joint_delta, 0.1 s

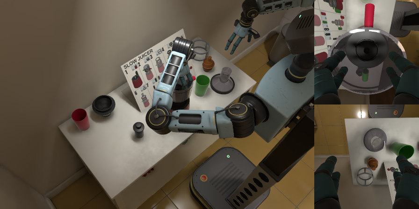R joints 121 59 -126 118 -80 75 143, 421 -241 292, 0 0 -100, 0 100 0, 112, tips 19 -66 131, 19 66 131, -19 66 131, -19 -66 131. L joints 66 45 -59 114 -101 109 -114, 430 168 312, -1 1 -100, -100 -6 0, 84, tips 18 50 132, 19 -50 132, -19 -48 132, -19 50 132. Torso joints 789. Base. Camera -91 741 1337, 40 -35 -85, -64 -77 1

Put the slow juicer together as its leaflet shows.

Rt500500500i500500500m500500500r500500500 L481501485498475474494528t501534487i500456479m500454477r500539482
